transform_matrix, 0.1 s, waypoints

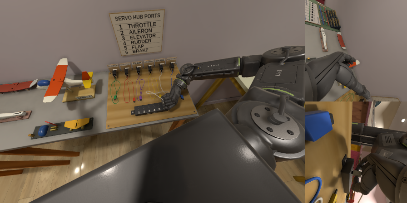R 312 -177 32, 20 81 -54, -93 33 14, 7, tips 9 25 89, 15 52 91, 5 37 53, -9 36 47, -18 35 43. L 461 211 361, 68 -69 -25, -56 -71 43, 81, tips 13 10 103, 18 -89 104, 3 -89 105, -11 -90 102, -24 -88 86. Base. Head -26 60. Camera 112 -29 491, 44 -21 -87, -43 -90 0
right matrix: -0.292 -0.935 0.203 0.312 -0.479 0.327 0.815 -0.177 -0.828 0.141 -0.543 0.032; gripper: 0.007; thumb: 0.009 0.025 0.089; index: 0.015 0.052 0.091; middle: 0.005 0.037 0.053; ring: -0.009 0.036 0.047; little: -0.018 0.035 0.043
left matrix: 0.478 -0.559 0.678 0.461 0.153 -0.707 -0.691 0.211 0.865 0.434 -0.252 0.361; gripper: 0.081; thumb: 0.013 0.010 0.103; index: 0.018 -0.089 0.104; middle: 0.003 -0.089 0.105; ring: -0.011 -0.090 0.102; little: -0.024 -0.088 0.086
base: 0.000 0.000 0.000
head: -0.446 1.053

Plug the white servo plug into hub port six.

right matrix: -0.239 -0.952 0.189 0.312 -0.465 0.283 0.839 -0.178 -0.852 0.113 -0.511 0.044; gripper: 0.017; thumb: 0.012 0.019 0.090; index: 0.014 0.060 0.091; middle: 0.005 0.037 0.060; ring: -0.009 0.034 0.052; little: -0.017 0.033 0.048
left matrix: 0.477 -0.559 0.678 0.460 0.153 -0.707 -0.691 0.211 0.865 0.433 -0.251 0.361
head: -0.445 1.051
